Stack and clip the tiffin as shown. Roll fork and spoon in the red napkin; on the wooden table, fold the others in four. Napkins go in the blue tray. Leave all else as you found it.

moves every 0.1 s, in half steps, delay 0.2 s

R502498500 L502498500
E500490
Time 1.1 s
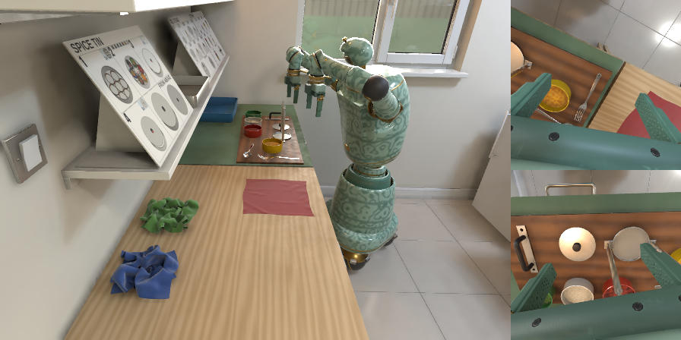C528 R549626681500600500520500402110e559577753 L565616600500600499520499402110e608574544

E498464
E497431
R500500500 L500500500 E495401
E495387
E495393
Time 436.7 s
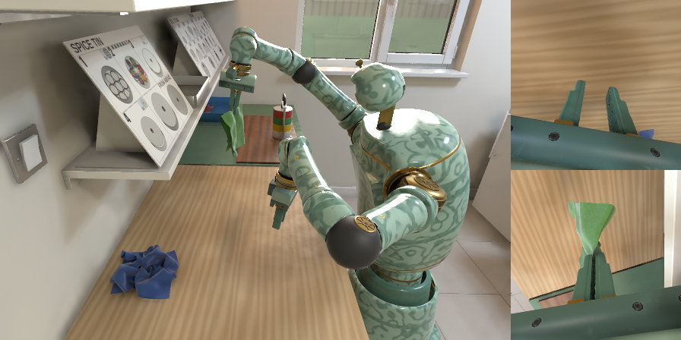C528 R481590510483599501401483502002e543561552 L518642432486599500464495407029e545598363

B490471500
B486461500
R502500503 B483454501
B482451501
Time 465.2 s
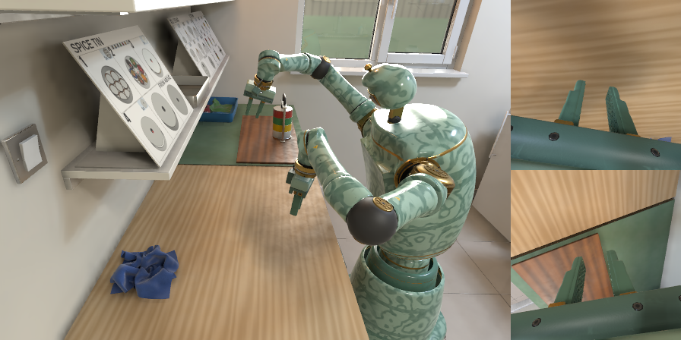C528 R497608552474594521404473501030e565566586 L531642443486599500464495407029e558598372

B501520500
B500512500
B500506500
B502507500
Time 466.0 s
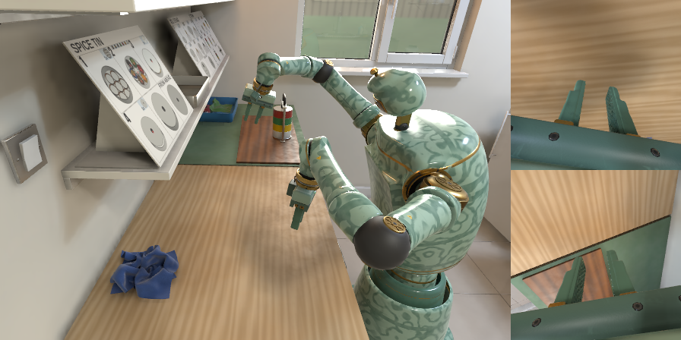C528 R494608535474594521404473501030e563566570 L529642426486599500464495407029e555598357

B517556499
B518561499
B519562500
B519562500
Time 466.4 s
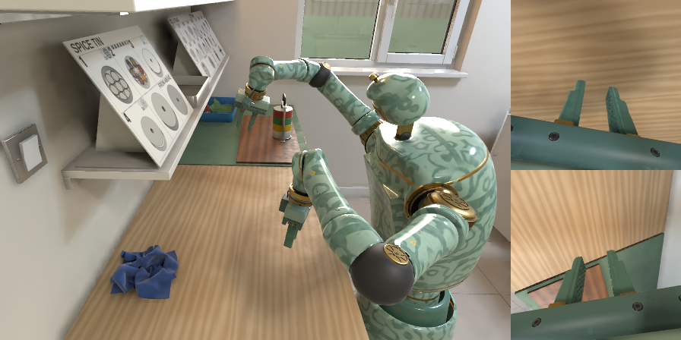C528 R486608512474594521404473501030e555566548 L521642403486599500464495407029e547598334

B518560500
B516555500
B514547500
B511536500
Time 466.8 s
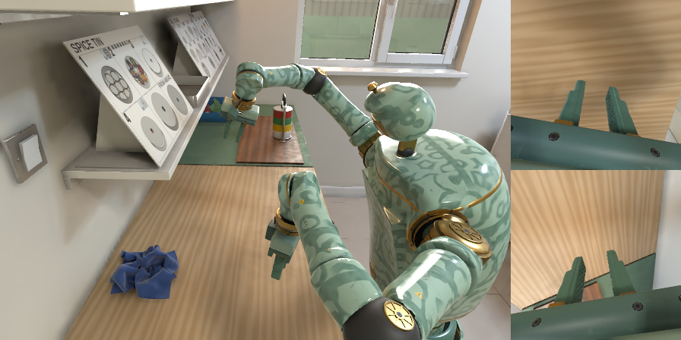C528 R478607487474594522404473501030e547566523 L512642378486599501464495407029e539598309

B507525500
B504513500
hold
hold
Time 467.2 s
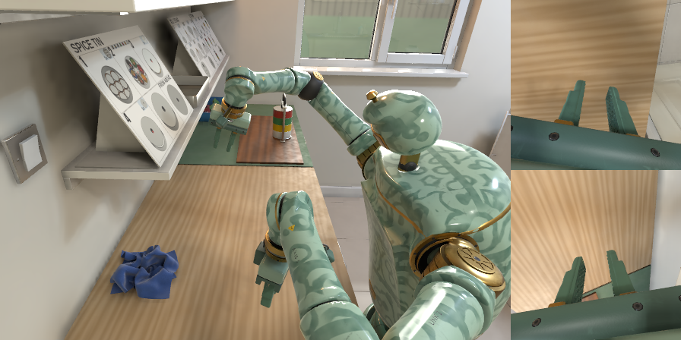C528 R474608476474594522404473501030e543566512 L509643367486599501464495407029e535598298

hold
hold
hold
hold
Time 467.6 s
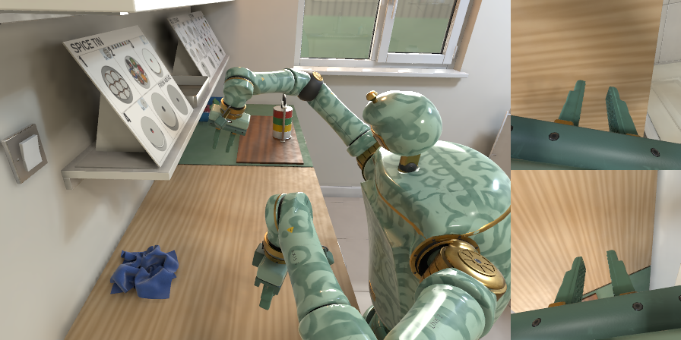C528 R474607476474594521404473501030e543566512 L509642367486599500464495407029e535598298

hold
hold
R500504496500496500500 L496500500
R498510492502490500500 L490500502500498500500
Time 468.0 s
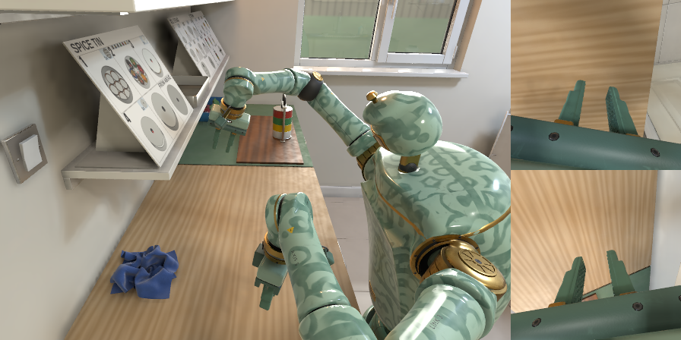C528 R474607476474594521404473501030e543566512 L509642367486599500464495407029e535598298

R495520486504484500500 L480502507
R495526480504478502500 L472502509500496502500
R493534474506470502500 L466504510502496504500
R491538470506466500500 L460504512502496504500
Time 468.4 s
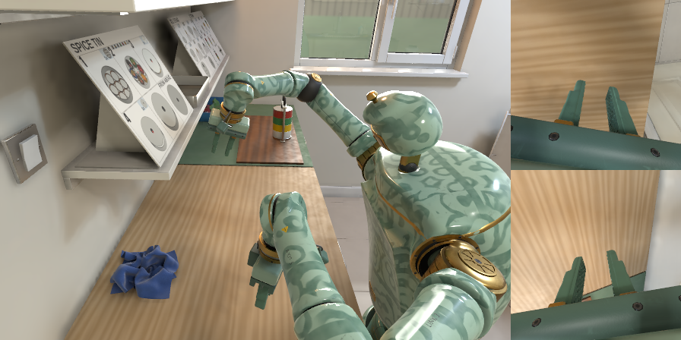C528 R473612473470593520405473487030e542567512 L504643369485599500466495406029e533598300

R491540468506464500500 L458504512502494502500
R491542468506464502500 L458504512500494502500
R491542468506464502500 L458504512500494504500
R491542468506464502500 L456504512502494504500
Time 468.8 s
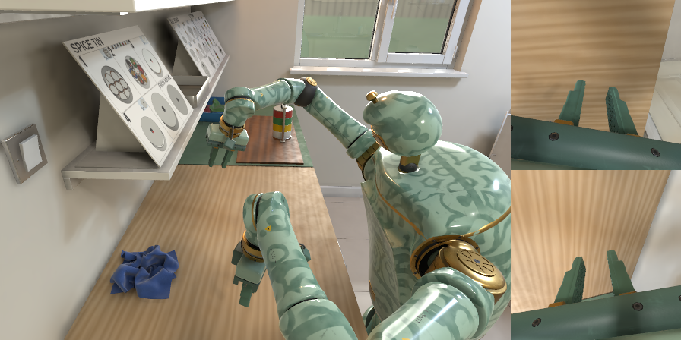C528 R471620467466593517410474464030e539571512 L496644371484599500469495405029e530599304

R491542468506466502500 L456504512
R491542468506464500500 L458504512502496502500
R489542468506464500500 L458504512500494504500
R486542467506464502500 L458506512500494504500
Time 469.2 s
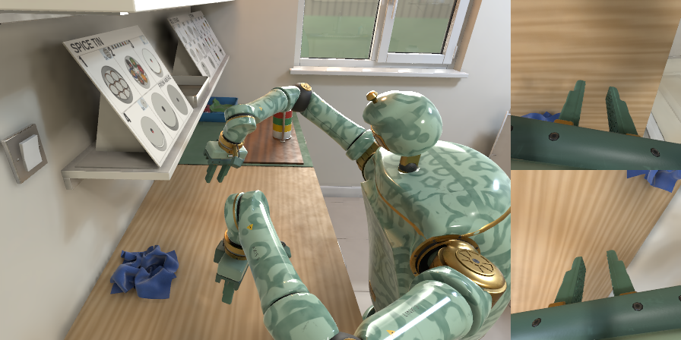C528 R469631459462592511425476438030e535576511 L485645373483599501473496404029e526601308

R482542467508464502500 L456508512502494504500
R478544465510466500500 L455510514502494504500
R472546463510466500500 L451514514502494504500
R466546461510466502500 L449516514502494504500
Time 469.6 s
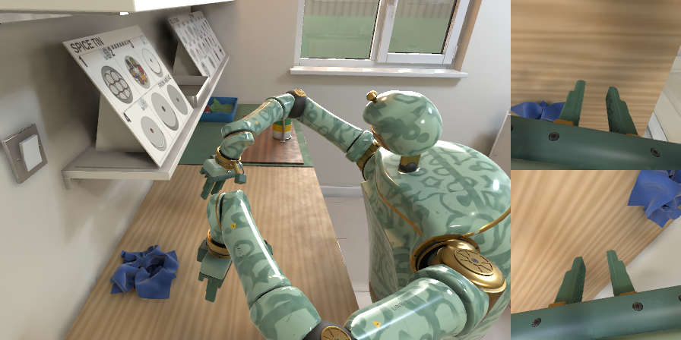C528 R466639453460591507441480422030e531580507 L477647376481598501477496403029e523603313

R462546462512466501500 L449518514502492504500
R460548460512466499500 L451518514502492504500e483524533
R460548460512466499500 L451518512502492504500
R462548462512466501500 L449520514502494506500
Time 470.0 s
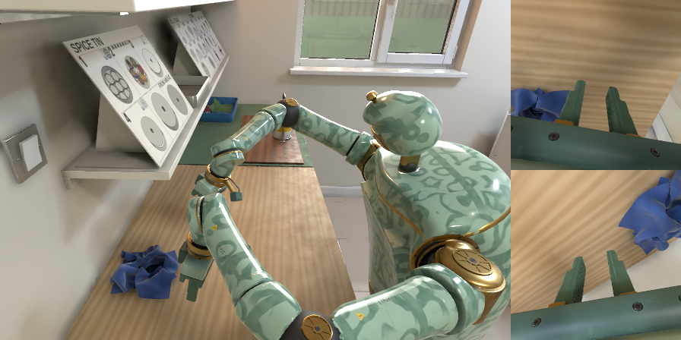C528 R458649445459591504463487408030e524586499 L466651378479598501482497402029e519607320

R462544464512468501500 L451520514502494506500
R462540466510472500500 L455518514502494504500
R467534469508478498500 L462516512
R469528473506482498500 L468516509500498504500
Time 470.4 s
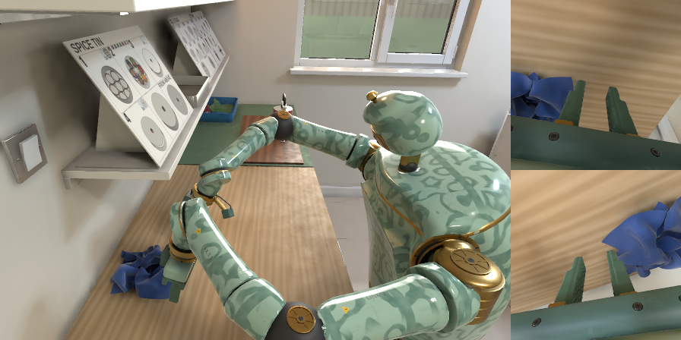C528 R450659437459591502485496401030e519593488 L455655381477597501487498401029e516611328

R471522479504488498500 L474514507
R473518483502494498500 L478514507
R475514485502496498500 L482514507
R479512487502496498500 L486512507
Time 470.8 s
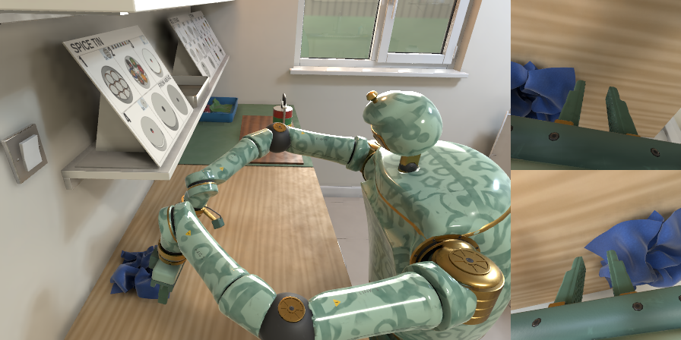C528 R443666431461592501495499400030e517599479 L448659383476597501488498401029e514613333

R488506491500498498500 L490506504
R494504494 L494502502
R498502498500500500500 L498500500
L500500500
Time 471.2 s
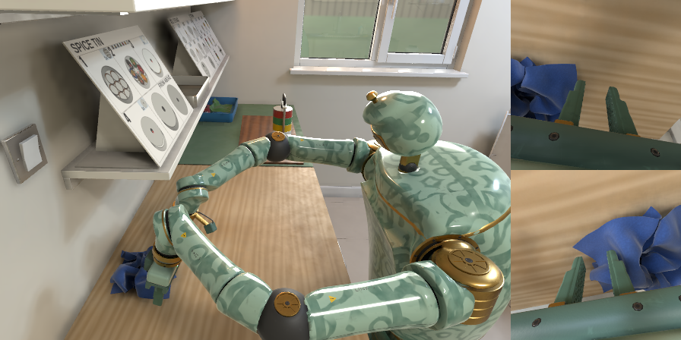C528 R440668430463593501496500400030e516602474 L446661384476597501488498401029e514614336

hold
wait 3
R500496500
hold
R502496498
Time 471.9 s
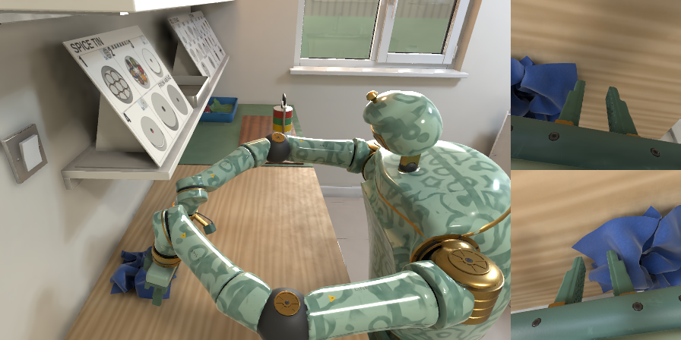C528 R440668430462593501496500400030e516603473 L446661384476597501488498401029e514614336

hold
R502498500
hold
R502500500
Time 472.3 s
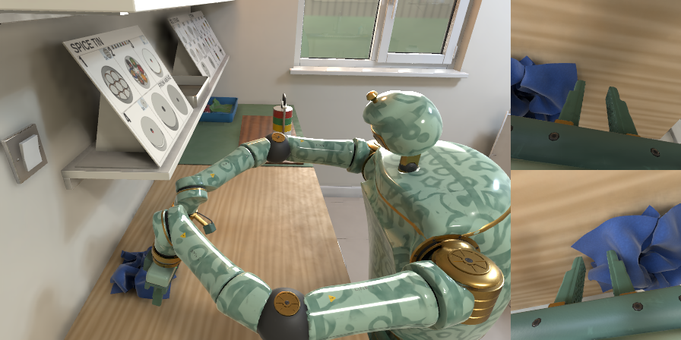C528 R440667429462593501496500400030e516602473 L446661384476597501488498401029e514614336

R502504500
R504510500
R504514498
R504512498
R504510498
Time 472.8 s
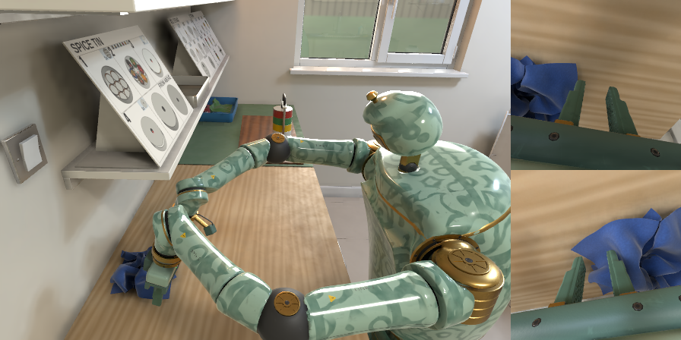C528 R440670429462593501496500400030e516603473 L446661384476597501488498401029e514614336

R502506500
R502502500
hold
hold
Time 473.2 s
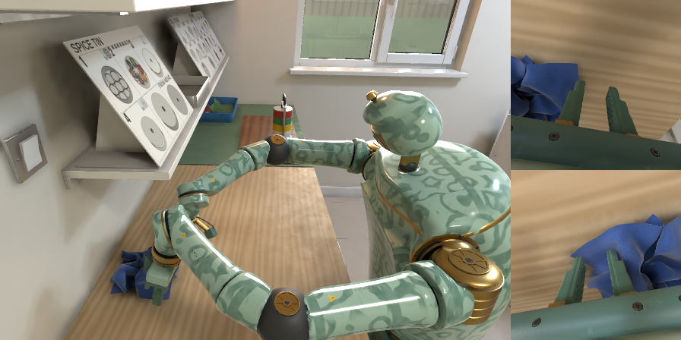C528 R441671429462593501496500400030e516604473 L446661384476597501488498401029e514614336

hold
R500500500
R500502500
R500504500
R500504500
R498502500
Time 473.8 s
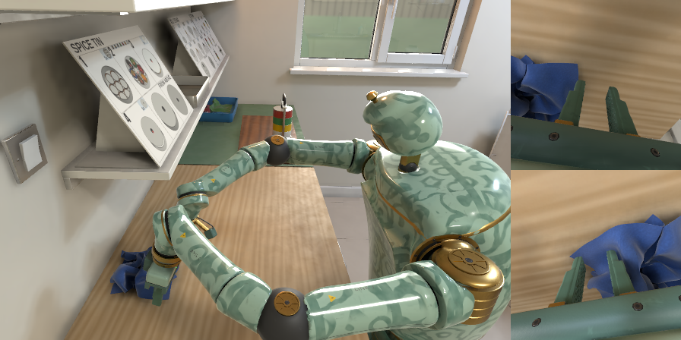C528 R441672429462593501496500400030e516605473 L446661384476597501488498401029e514614336

R498502500
R500504500
R500504500
R498504500
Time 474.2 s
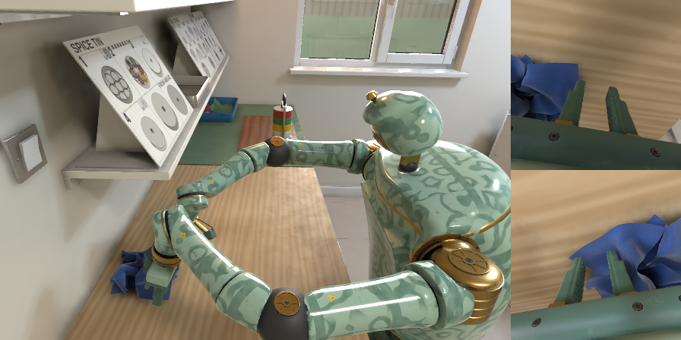C528 R440673429463593501497500400030e516606472 L446661384476597501488498401029e514614336

hold
R500504500500500500497
hold
hold
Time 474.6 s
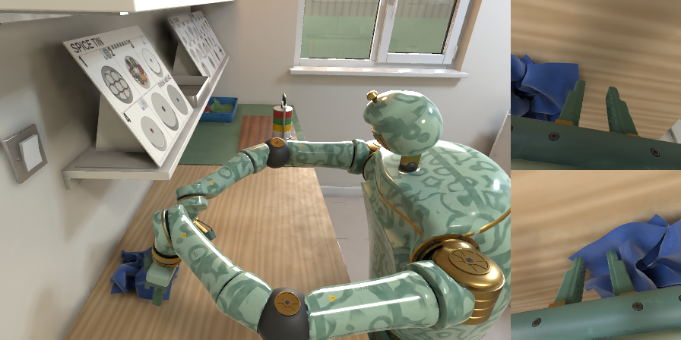C528 R440673429462593501496500400030e516606472 L446661384476597501488498401029e514614336

hold
R500506500
hold
hold
R502504500
hold
R500506500
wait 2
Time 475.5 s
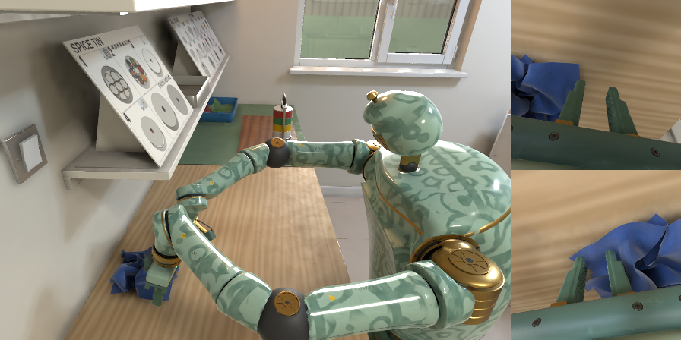C528 R439673429462593502496500400027e516606472 L446661384476597501488498401029e514614336

R502504500
hold
R500506500
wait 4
R502504500
R502506500
hold
hold
hold
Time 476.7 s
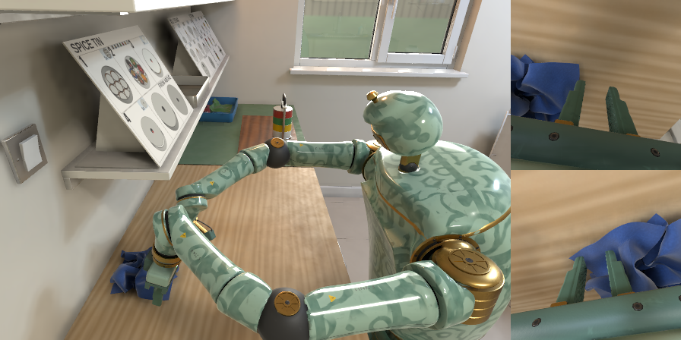C528 R440673429462593502496500400027e516606472 L446661384476597501488498401029e514614336

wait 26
R500506500500500498496
hold
R502506500
hold
hold
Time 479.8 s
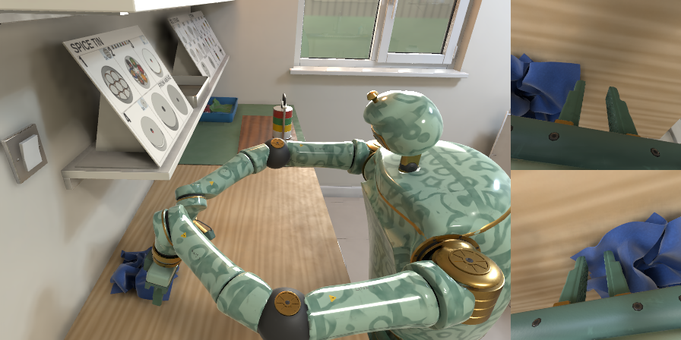C528 R439673429463593502496500400023e516606471 L446661384476597501488498401029e514614336

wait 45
R502508500500500500496
R502506502
hold
hold
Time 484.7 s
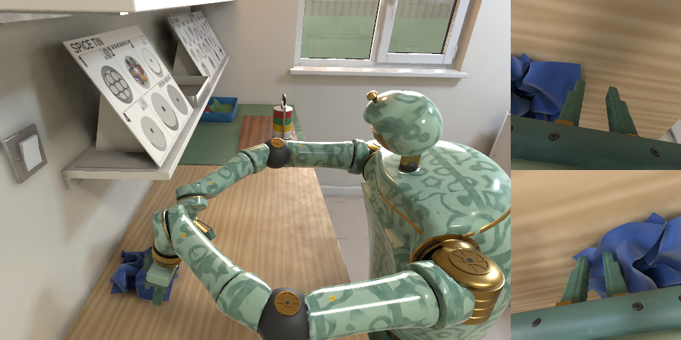C528 R439673429462593502496500400019e516606472 L446661384476597501488498401029e514614336

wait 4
R500508500
hold
R502506502
hold
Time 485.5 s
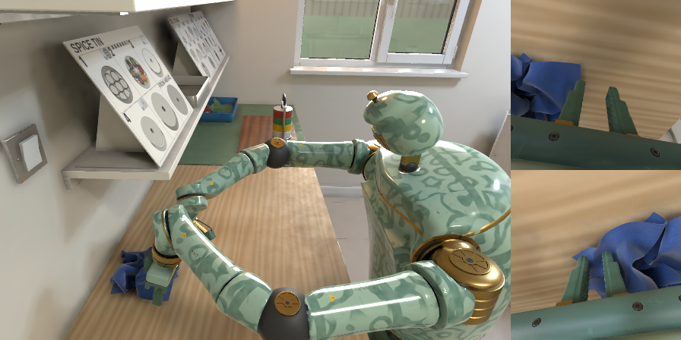C528 R439673429462593501496500400019e516606472 L446661384476597501488498401029e514614336

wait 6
R500508500
hold
R502506500
hold
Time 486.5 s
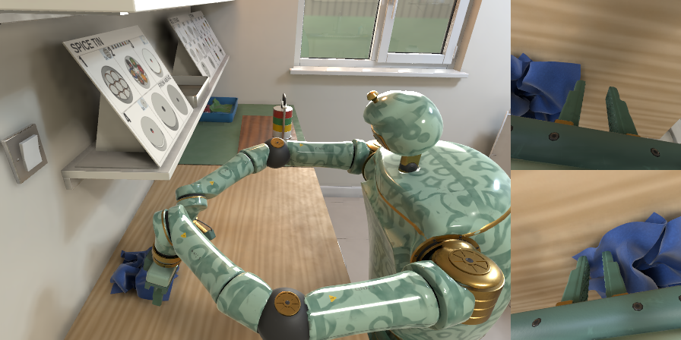C528 R439673429462593502496500400019e516606472 L446661384476597501488498401029e514614336

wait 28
R502508502500500500496
hold
R502506500
hold
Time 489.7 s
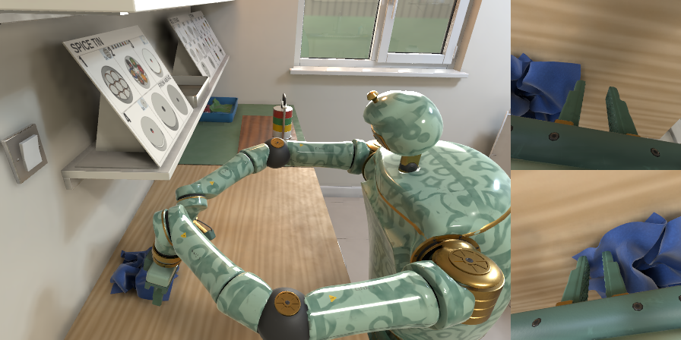C528 R439673429462592502496500400015e516606472 L446661384476597501488498401029e514614336

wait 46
R502506500500500498496
hold
R502506502
hold
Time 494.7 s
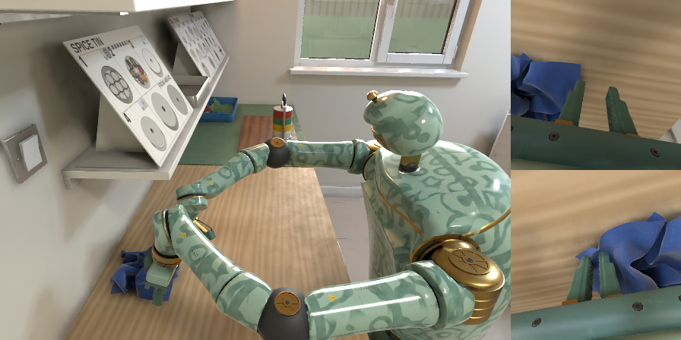C528 R439673429462593502496500400011e516606472 L446661384476597501488498401029e514614336

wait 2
R500506500500500500497
hold
R502506500500500500503
hold
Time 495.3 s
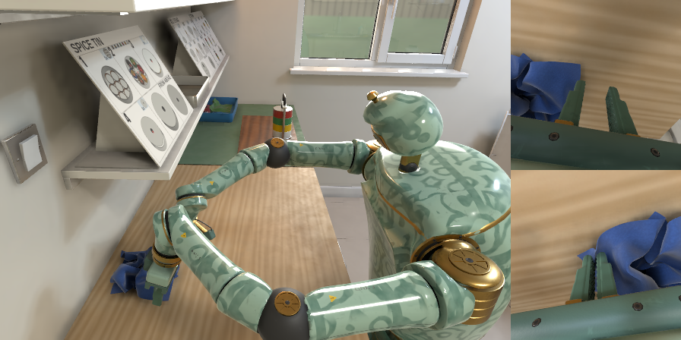C528 R439673429462593502496500400005e516606472 L446661384476597501488498401029e514614336

R502506502500500498495
hold
hold
R502508502
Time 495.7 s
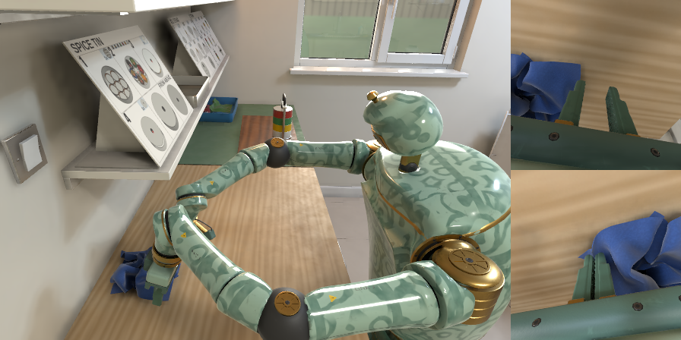C528 R439673429462593501496500400002e516606472 L446661384476597501488498401029e514614336

hold
R502506502500500500500
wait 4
R502504504500502498500 L500500504
R504502508498506498500 L498504508
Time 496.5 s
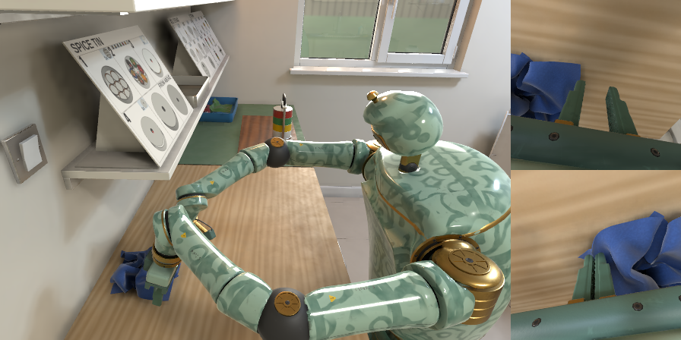C528 R439673429462593501496500400002e516606472 L446661384476597501488498401029e514614336

R507496516496510500500 L497506512
R509490522494516500500 L497508516500502500500
R509484526492520500500 L495510524
R511482530492520500500 L495512528498504500500
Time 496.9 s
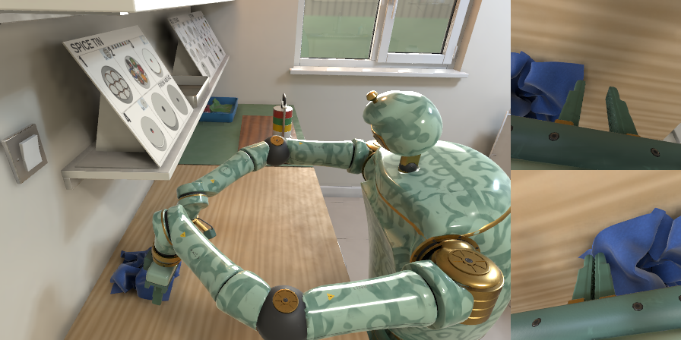C528 R440672432462593501489497401002e516605476 L445663386476597501487498401029e513615339

R512486534492520498500 L495512532
R512490534492520498500 L496512534500504500500
R511492530492520500500 L495510530
R511494526492516500500 L497508526500502502500
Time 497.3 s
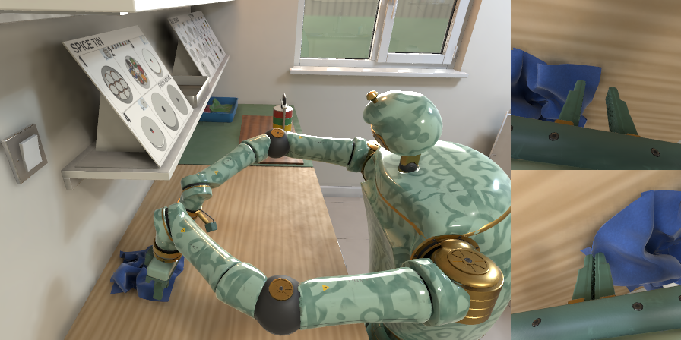C528 R442669439463593501475491404002e517602483 L444665393476597501485497401029e513616346

R507496518494512500500 L499504520498502502500
R505498512498508500500 L501502512
R502498506500504500500 L500500506
R502498502
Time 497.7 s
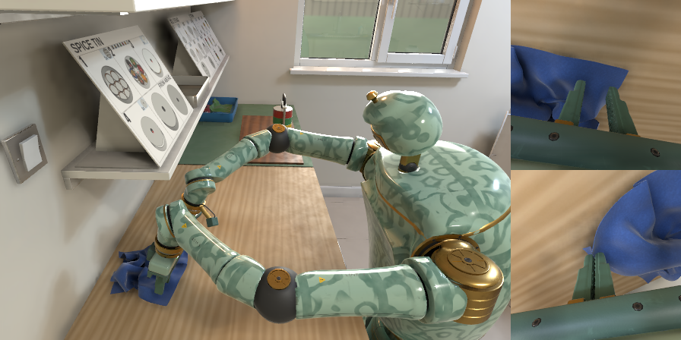C528 R444669443463593501466488407002e518601488 L443667397476597500483496401029e512616351

hold
hold
L504502496500502500503
L506502492
L509504488
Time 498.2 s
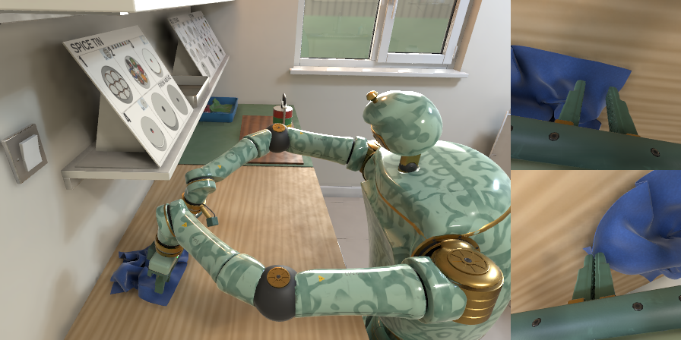C528 R444669443463593501465488407002e518601488 L443667397476597501483496401030e512617351

L511508485500502500500
L509512488
L506512494
L502508498
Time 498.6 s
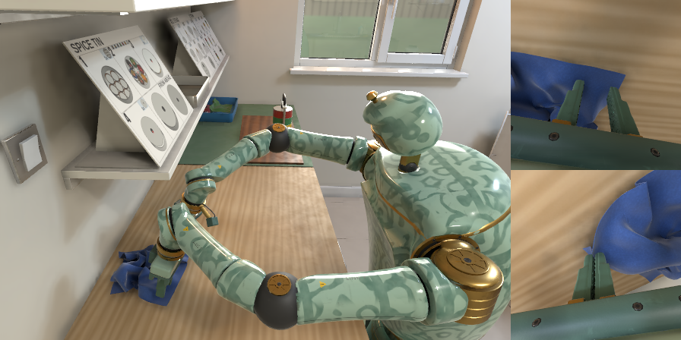C528 R444669443463593501465488407002e518601488 L445669394476597501482496402032e513618346

L502506500
hold
hold
hold
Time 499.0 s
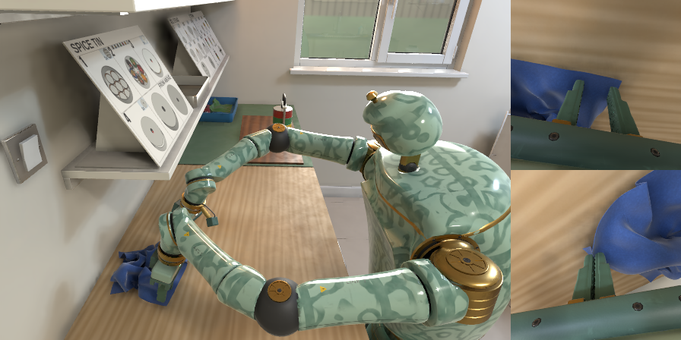C528 R444669443463593501465488407002e518601488 L445671394476597501482496402032e513619346

L502500500
L500502500
L500506500
L500506500
L500506500
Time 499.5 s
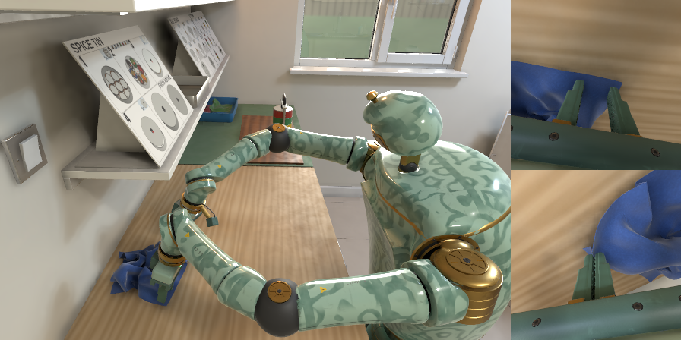C528 R444669443463593501465488407002e518601488 L445671394476597501482496402032e513619346

L500506500500500500497
L500506498500500500496
L500506498
L500506498498500500500
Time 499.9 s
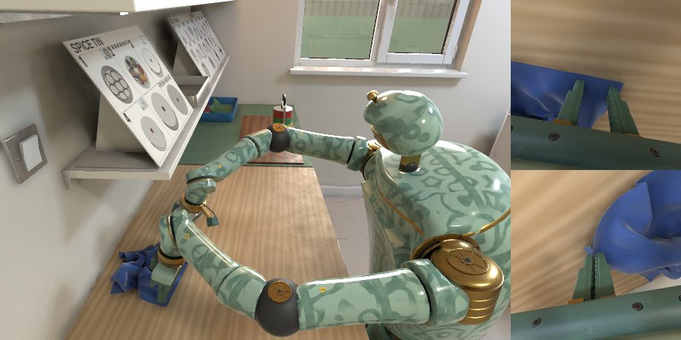C528 R444669443463593501465488407002e518601488 L445672394476597501482497402028e513620346

hold
L500506498498500500497
L500506498498500500496
L500506498498500500497
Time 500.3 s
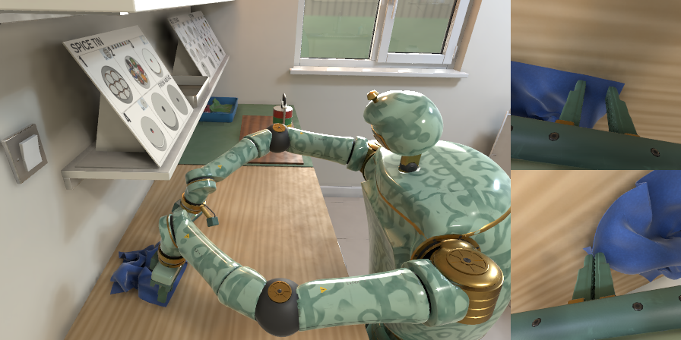C528 R444669443463593501465488407002e518601488 L445672394476597501482497402025e513620346

hold
L500506496498500500497
hold
L500504498498500500497
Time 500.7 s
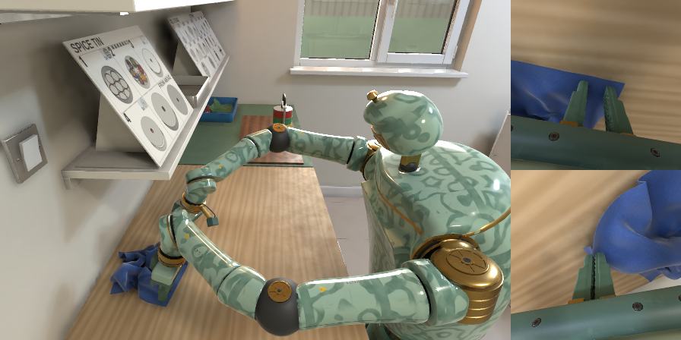C528 R444669443463593501465488407002e518601488 L445672394476597501482497402019e513620346

L500506498
L500506498500500500497
hold
L500506498498500500497
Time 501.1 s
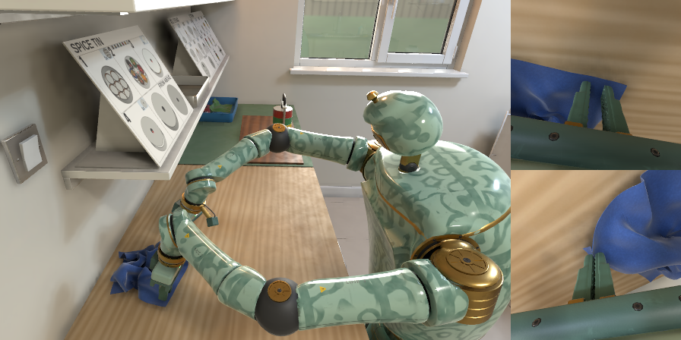C528 R444669443463593501465488407002e518601488 L445672394476597501481497402013e513620346

hold
hold
hold
L500506496500500500497
